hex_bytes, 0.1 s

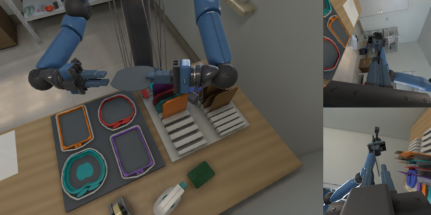R -192 442 357, 99 -11 -7, 8 94 -32, 20. L -37 424 347, -99 11 7, -8 -94 32, 2. Base. Camera 741, 0 87 49, 100 0 0

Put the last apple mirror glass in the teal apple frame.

7FB7FF860800800800CAC800800800800800800FFF800800800
